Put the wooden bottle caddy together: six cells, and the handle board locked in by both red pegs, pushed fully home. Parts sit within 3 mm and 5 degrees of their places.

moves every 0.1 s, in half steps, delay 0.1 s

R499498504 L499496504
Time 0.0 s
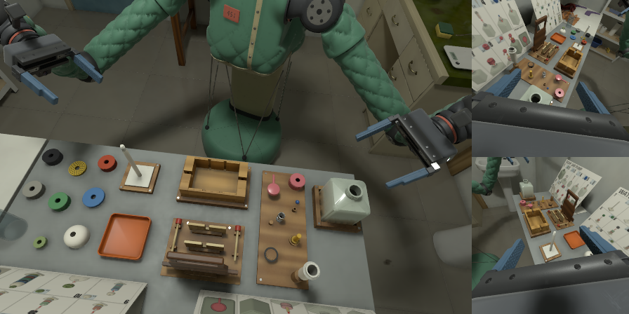C559 R420603354576543450460470413110e361676460 L578611318416549476473500596110e669681397

B500496503
B498486511
B497474522
B496462531
B496451539
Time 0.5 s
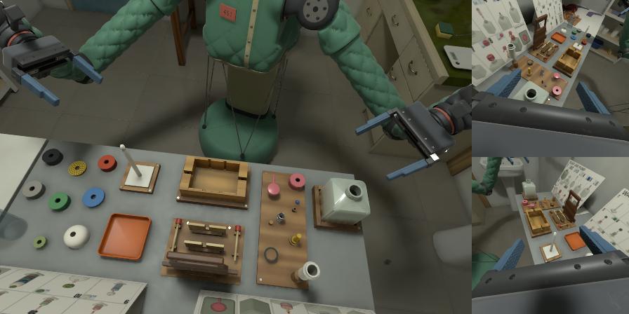C559 R420603353578543455466470411110e354676456 L580611327418549471467500594110e666680410

B495442547
B495437551
B495437551
B495440548
B495443546
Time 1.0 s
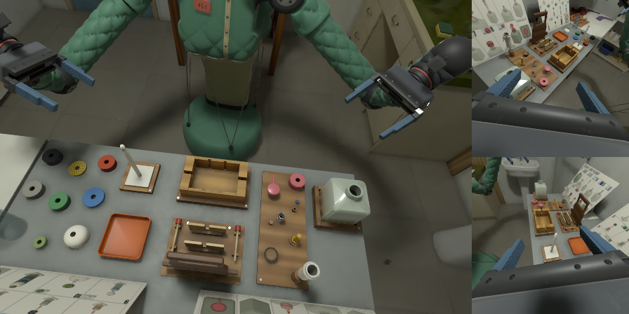C559 R420603350585543468480470407110e340676442 L582610350424549458452500588110e655681441

B496454538
B496463530
B497476519
hold
hold
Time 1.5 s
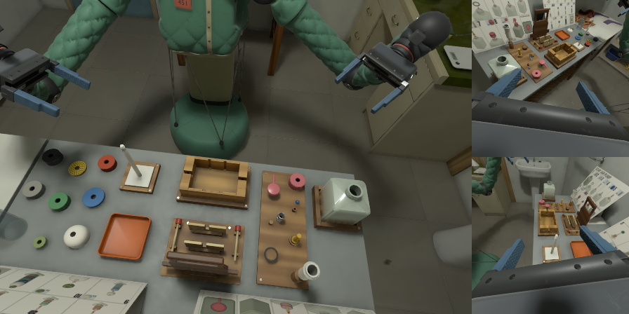C559 R419603348588543478491470405110e329675428 L580610366429550450443500582110e641681469

hold
hold
hold
hold
hold
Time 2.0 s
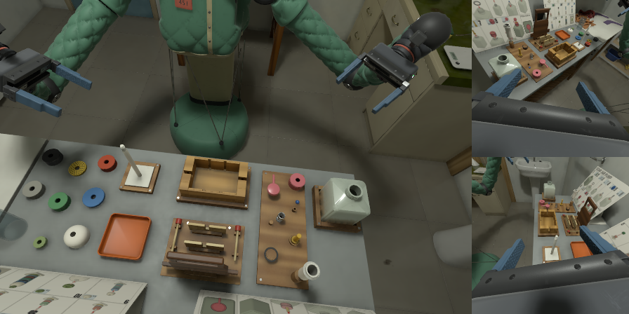C559 R420603348588543478491470405110e329675428 L581611366429549450443500582110e641681469

hold
L481500486501504496460
L458504468502510492460
L438508450502514488460
L426512435503516484460e501450423
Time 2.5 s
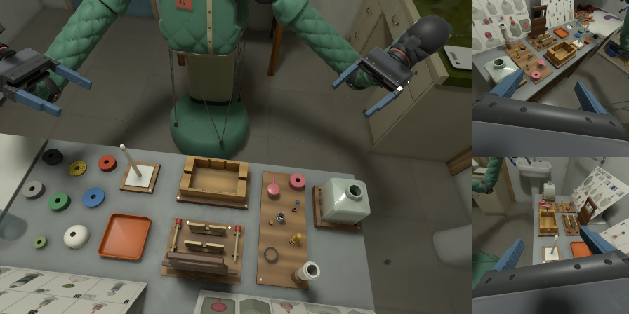C559 R420603348588543478491470405110e329675429 L576612361428553454447501585092e643677466

L421514432503518482460e488454409
L419514431505518485466e474464400
L421512432505518485500e460474393
L417512428503518484500e446480385
L417512430503518484500e436484388
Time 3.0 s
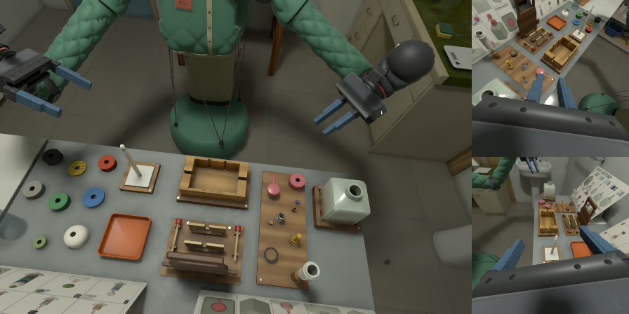C559 R420603348588543478491470405110e329675428 L553617340431566470464504593028e636665437

L415512428503518482500e426486387
L417510428503518482500
L417512430503518484500
L417512428503520484500
L419512429503518482500
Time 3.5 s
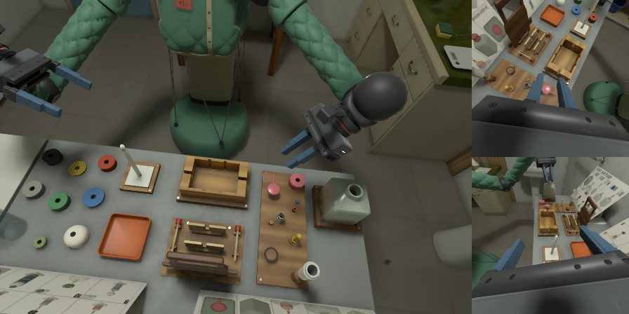C559 R420603348588543478491470405110e329675428 L531621320438577485482505598028e617659410

L419512431503518482500e431448418
L419516431503518484500e431446424
L423528437503518484500e426460433
L423544445503518484500e435460445
L428558455502516486500e443470455
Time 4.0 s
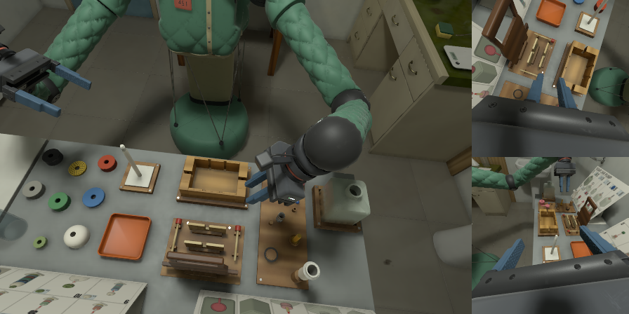C559 R420603348588543478491470405110e329675429 L510629302449586498500502600028e600646392

L437570468502512488500
L445582481501510490500
L453582490500510492500
L466570496500506494500
L475552499499504496500
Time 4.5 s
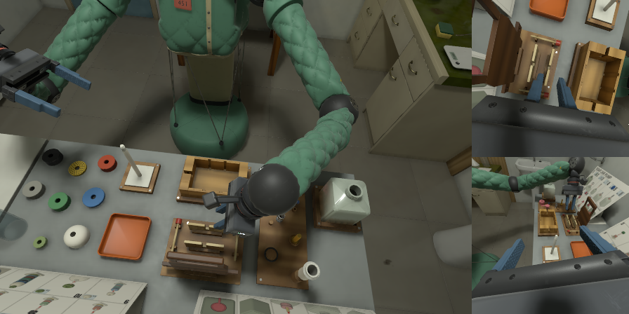C559 R420603348588543478491470405110e329675429 L497648296457590504509500600028e591647388

L487526500
L495508503
hold
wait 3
L501494503
hold
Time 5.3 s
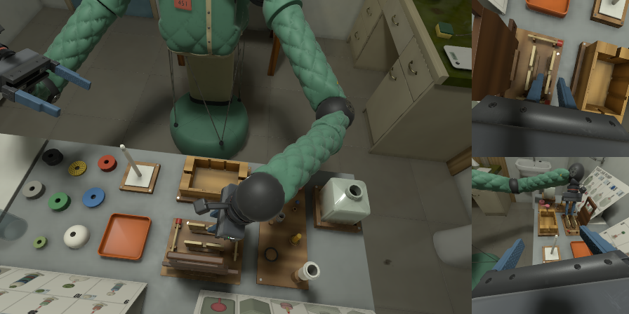C559 R420603348588543478491470405110e329675429 L494654296458591504510500599028e589650387

L503494503
hold
L501496503
hold
L497502501
L493516502
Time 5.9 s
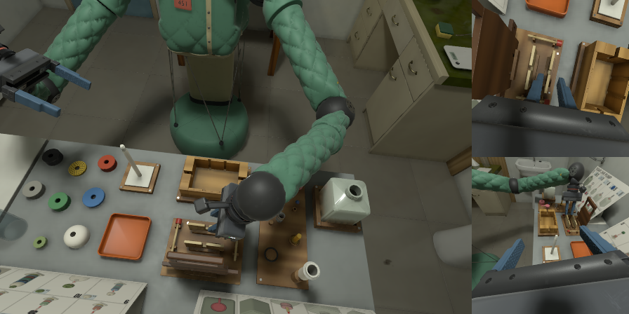C559 R420603348588543478491470405110e329675429 L495653296458591504510500599028e589650387

L486528504
L484536504
L484536504
L487534502
L489522501
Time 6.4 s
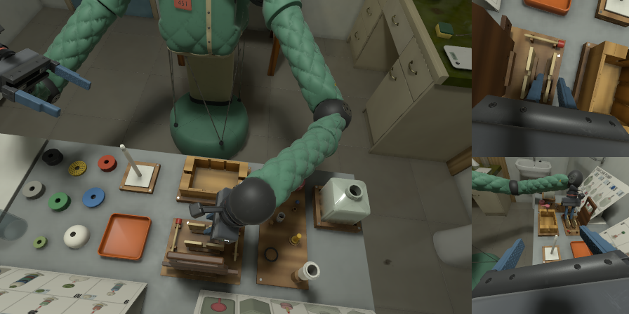C559 R420603348588543478491470405110e329675429 L491662297458591504510500599028e587654388

L495508503
hold
hold
hold
R501498503500500500460 L502498501501500503472
R501498503500500500460
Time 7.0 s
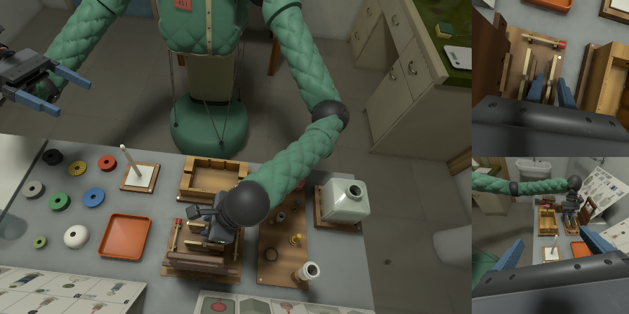C559 R420603348588543478491470405110e329675429 L490664297458591504510500599028e587655388

R501496503500500500460 L501498503500500500500
R501496503500500500460 L501496503
R501496503500500500471
hold
L501488503
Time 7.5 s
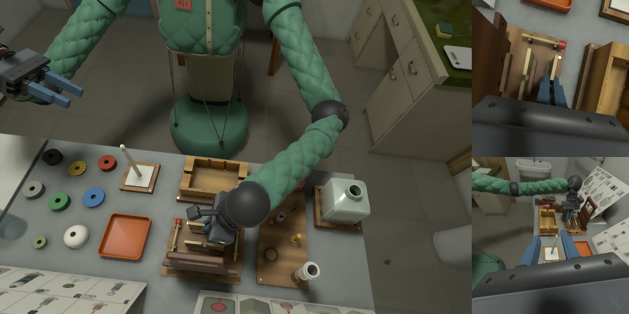C559 R420603348588543478491470405039e329675429 L490664297458591504510500599006e587655388

L501468503
L499448502500494500500e485486487
L500436500500482500500e487484488
L500436500500470500500e494486492
L503440503500464500500
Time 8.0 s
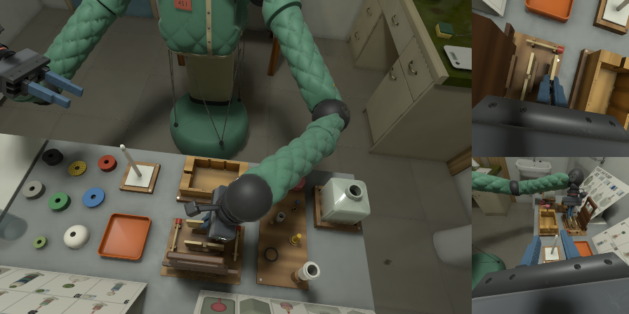C559 R420603348588543478491470405039e329675429 L489654297458591501501500600006e587651387

R509498492501500503500 L501454509500464500500
R523500474502502507500 L500464515500464500500
R540500452505502510500 L499476523500462500500
R557502430508502515500 L500482527500462500500
R569502419509504518500 L501488530499462502500
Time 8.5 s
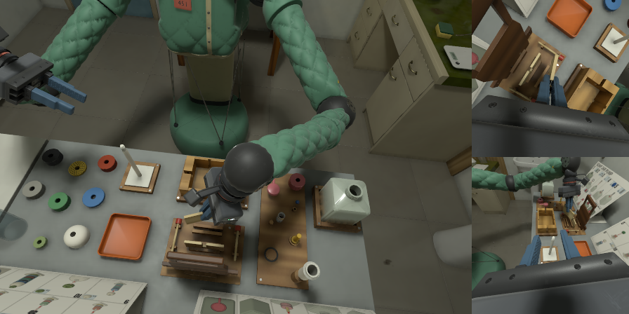C559 R424603342586547478491472405039e332672423 L489645299460591488471500596006e590649388

R572502415511504520500e564448421 L501492532499464502500
R572500415511504520500e570446421 L500494535500464500500
R570500415509504519500e571442426 L499496537500464500500
R571502413509504519500e576440429 L499496537500462500500
R570500415509506519500 L501496536502462501500
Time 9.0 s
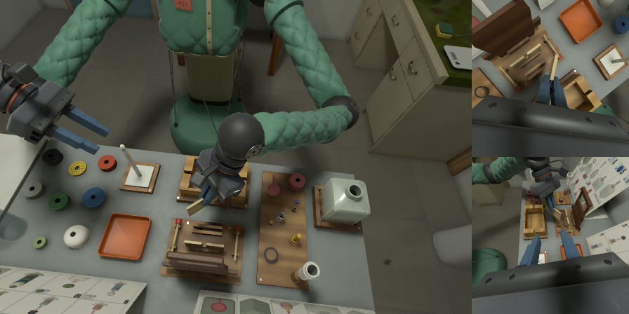C559 R442605319576562482493480402039e347657403 L489643308466591475440500580006e595652391

R570500415509506519500 L499498537503464499500
R568500414509504518500 L498500539501464498500e494520505
R569502412511504518500 L498498541500462500500
R568502414511506520500 L498498539500462500500
R570504415508506521500 L498496539500462500500e494502498
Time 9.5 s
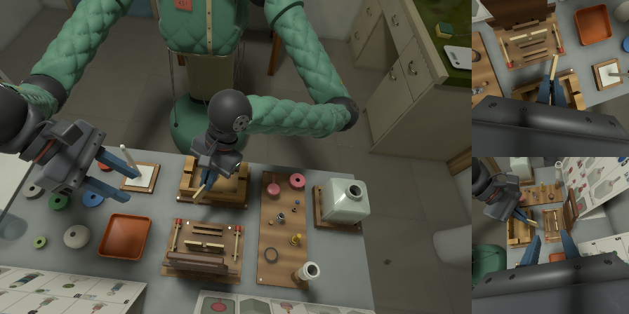C559 R461606296564576487493489401039e368638387 L489644317476591465416499554006e596655393

R568510421509504519500 L498496539501464498500e504484495
R569524427509504519500 L498498539501464498500e513468493
R564544440510506522500 L498500539500464500500e513464493
R552554460509504519500 L498506535500468500500e512470495
R536550480505504512500 L496512526502478501500e507482498
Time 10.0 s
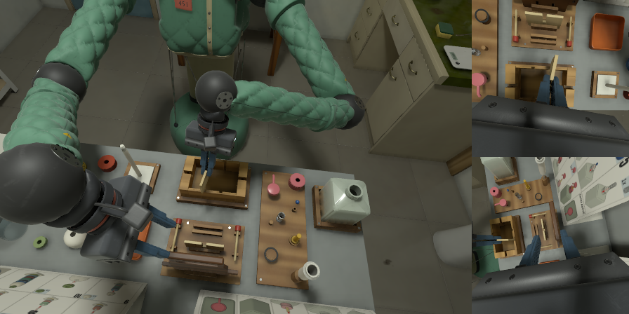C559 R481614274546588494491499400039e399616377 L489644328491591459402500520006e599648392

R519540493502502507500 L497512516502486501500e504490499
R506518500 L498506508e499504502
Le497506501
hold
hold
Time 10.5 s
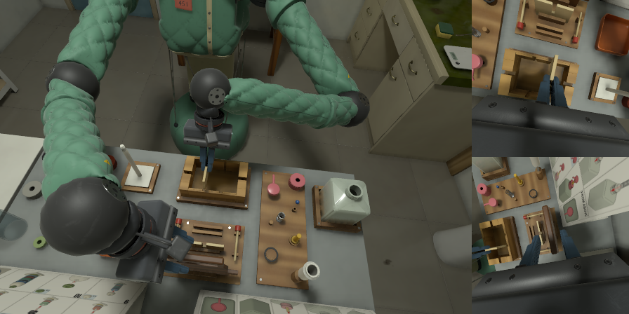C559 R485621272542591496490500401039e403617377 L489647330495591459401499511006e600646392

hold
R497496503
R496494505 L495498503
R496494507
R496494505
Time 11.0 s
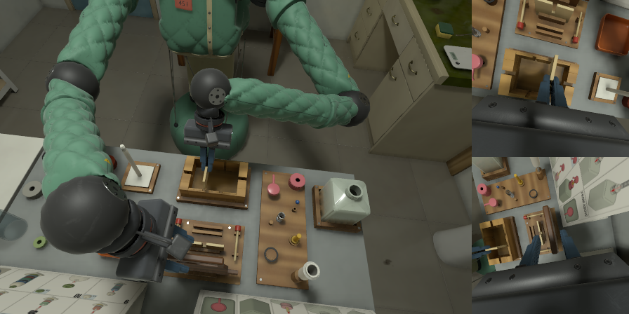C559 R485621272542591496490500401039e402617377 L489647330494591459401499511006e600646392

L497496501
hold
hold
R501506503 L497500503498498499500
R508518502 L495504503e503492499
R515530500 L495508503e507482498
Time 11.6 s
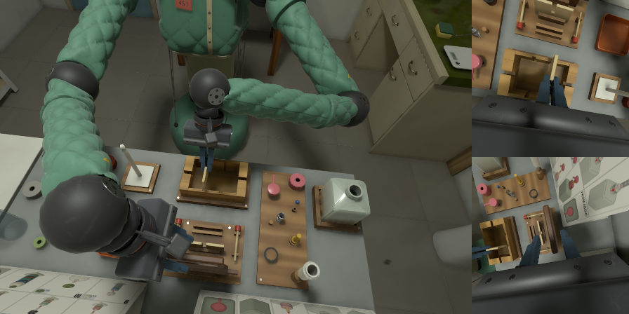C559 R485622272542591496490500401039e402618377 L489648331495591458401499511006e600645392

R519536500 L497510501e508484500
R516538501 L499516504e505500504
R514530502500502500500 L499522504e503510505
R508520502 L497530503
R504508501 L497534501
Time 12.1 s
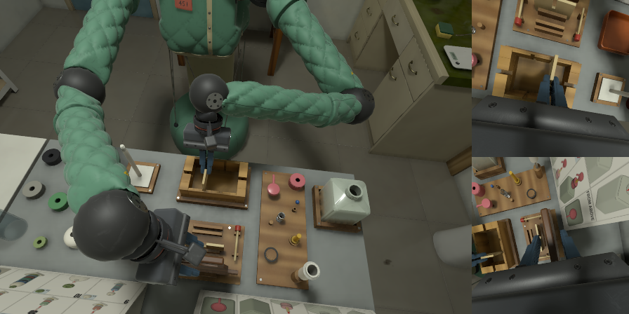C559 R489631271542591496489500401039e404622377 L488652331495591458401499510006e603643393

R499498502 L497534501
L499530502
L499522502
L499518502
L497510501
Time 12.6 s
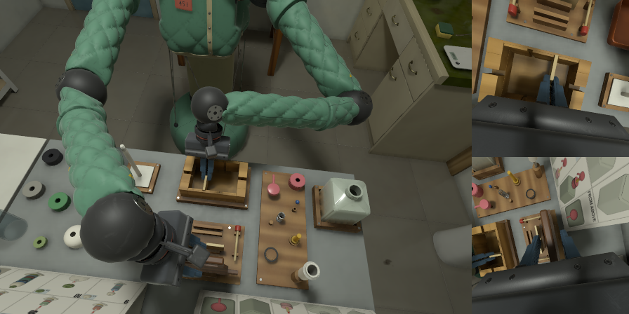C559 R490632271542591495489500401039e405623377 L488661330495591458401499510006e604648395

hold
L497500503501500498500
hold
R499496504500500500460 L499498502502500501523
R499496504 L499498502502500501500
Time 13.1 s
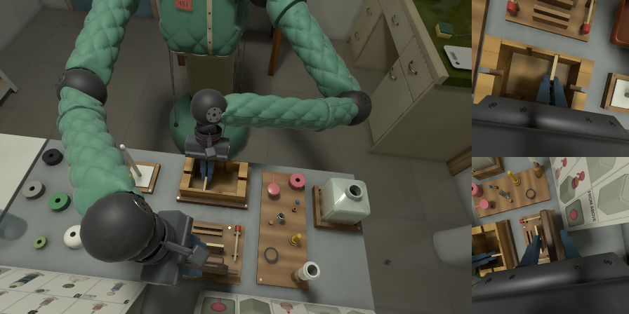C559 R490632271542591495489500401039e405623377 L488662331496590458401500510006e603648395

hold
hold
hold
hold
hold
R497482503 L498484508
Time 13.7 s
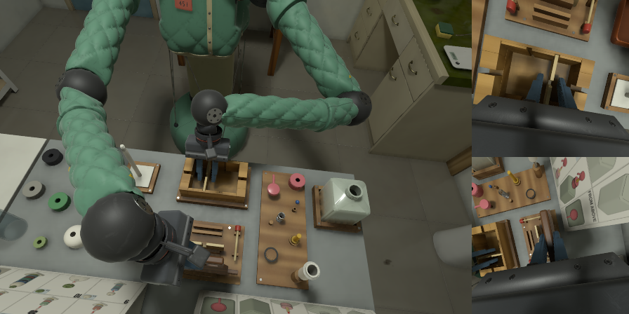C559 R490632271542591496489500401013e405623377 L488663330496591458401500510029e603648395

R497462503 L499462516498502499500
R499434504 L500448515498512499500
R499410504 L501448503498522499500
R496394505 L503460484500530500500
R489390507e534428498 L501478469500536500500
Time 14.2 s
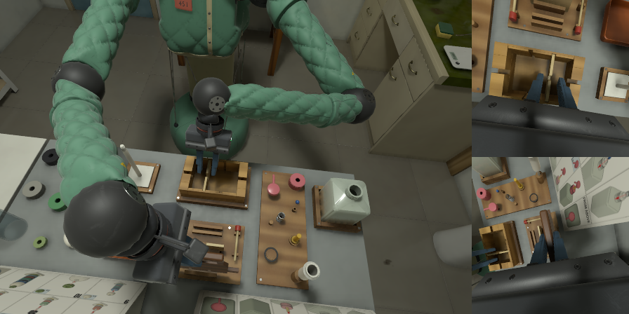C559 R490620271542591496489500401013e407615376 L489654332492590458402500519029e605644394

R468400515e513446498 L500492460500538500500
R442418526 L500494458500536500500
R416436535 L501492456500538500500
R405454542 L500492458500538500500
R400468545e420506509 L502492459500538500500
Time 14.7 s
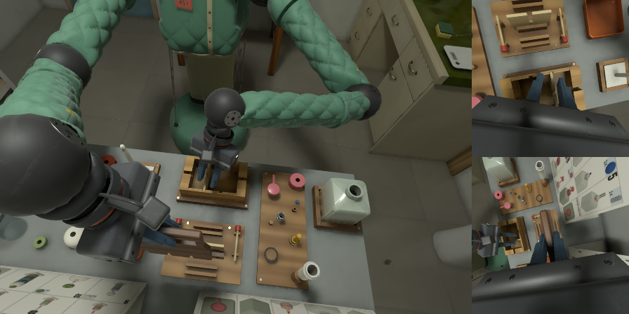C559 R476596277542591495489500401013e395605377 L489651320478591464416500554029e607640395

R398474546e398490519 L502492459497538501500
R402480545e397482523 L502492461497536501500
R400480545e402482526 L504492459500536500500
R415482539e421484526 L502490459500538500500
R434488530 L502496461500538500500
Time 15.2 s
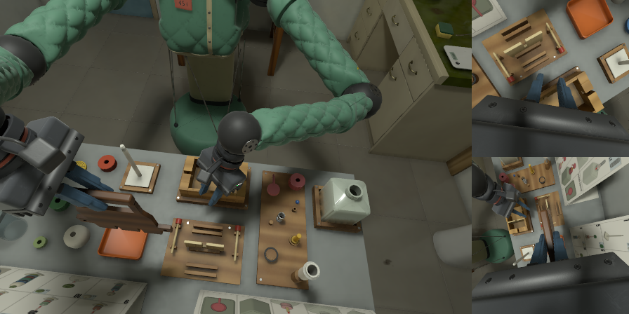C559 R453591287542591495489500401013e370603383 L491650310467591473436500577029e606639394

R463492518 L504496461500536500500
L507492458500536500500
L504492459498538499500
L504490461498538499500
R497496503 L504492461500536500500
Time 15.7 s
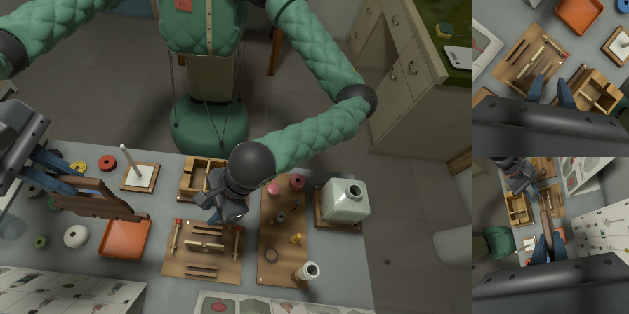C559 R444589291542591496489500401013e362602386 L492649299460591486467500594029e600637390

L504494461500536500500
L504496461498538499500
L505500462498536499500
L503510470500528500500
L501522482500518500500
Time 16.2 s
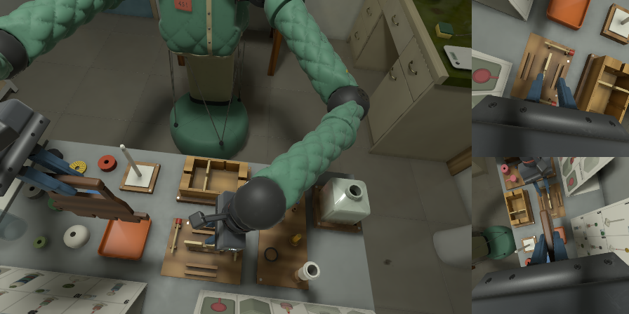C559 R444589291542591496489500401013e361602386 L493649287457591500501500600029e591634384

L500518492500510500500
L501508498
hold
hold
hold
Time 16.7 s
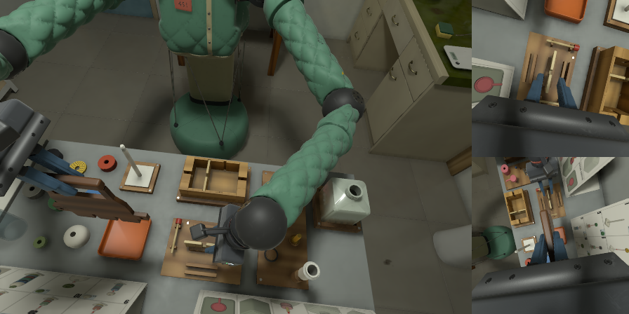C559 R444589291542591495489500401013e361602386 L493653285457590504510500599029e588635382

Re504488499
Re495466503
Re487450509
Re486446512
Re490446512
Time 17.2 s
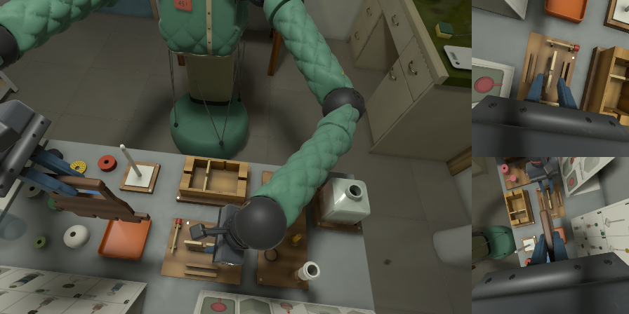C559 R444590291542591496489500401013e358595388 L493653284457590504510500600029e588634382

Re498446508
Re499446510
Re503446509
Re508448509
Re513448506
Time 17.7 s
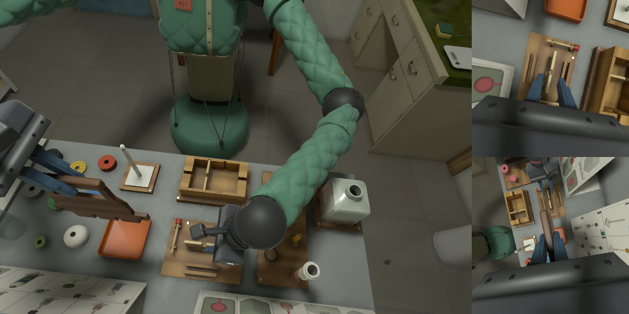C559 R444590291542591496489500401013e352576394 L493653285458590504510500600029e588635382

Re515448507
Re517454505
hold
hold
hold
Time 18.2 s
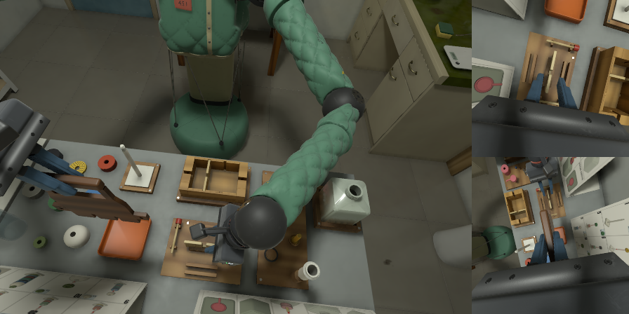C559 R444589291542591495489500401013e352565398 L493653285457590504510500600029e588635382

hold
hold
L494510505
L488526505498502499500
L482536505
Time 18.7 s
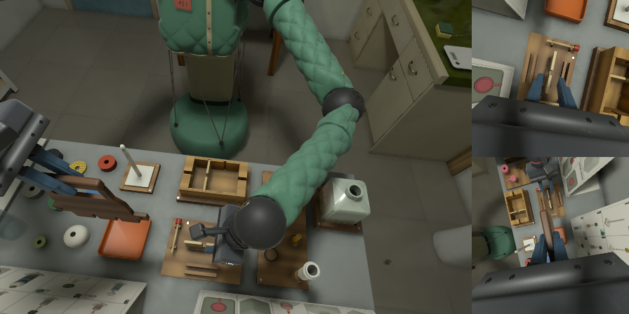C559 R444589291542591495489500401013e352565398 L493655285458590504510500599029e588636383

L480538504
L482534505
L486528504
R499496504 L492514504
hold
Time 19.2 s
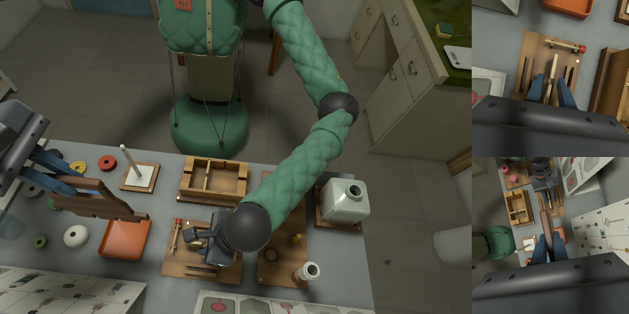C559 R444589291542591495489500401013e352565398 L489664285458591504511500599029e586640383

hold
L499496502501500498500
L499496502
hold
hold
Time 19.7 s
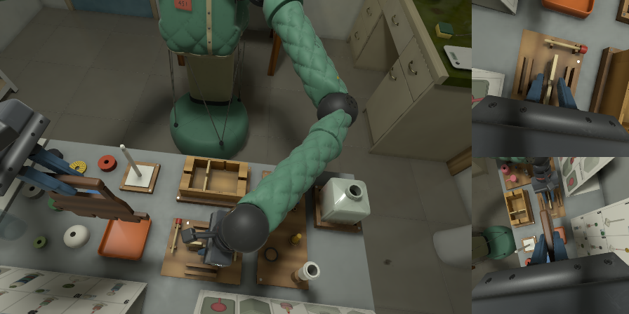C559 R444589291542591495489500401013e352565398 L488665285459591504511500599029e586640383

hold
L501496503
hold
L501496503
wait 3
L499496502500500500472
hold
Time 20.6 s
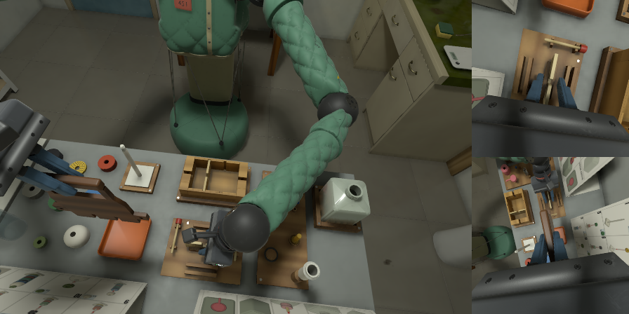C559 R444589291542591495489500401013e352565398 L489664285459591505511500599025e586640383

hold
hold
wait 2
L499484504
L499464504
L499446502498494499500
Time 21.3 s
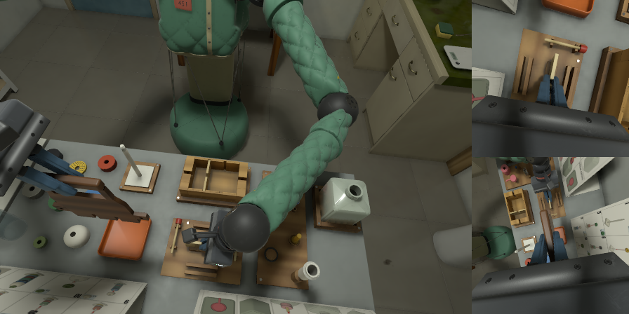C559 R444589291542591495489500401013e352565398 L489664285459591504511500599006e586639383

L500436500498480499500
L501434503500468500500
L500442506500466500500
L503454511500464500500
L504464520499462502500
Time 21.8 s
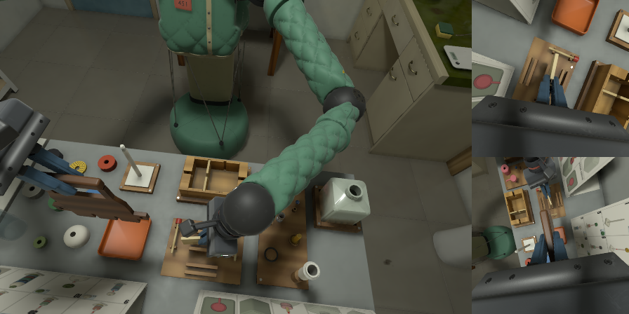C559 R444589291542591495489500401013e352565398 L489648286459591494488501599006e590633383

L506476529499462502500
L508482536500462500500
L509488540500462500500
L509494545502464501500
L509498547502464501500
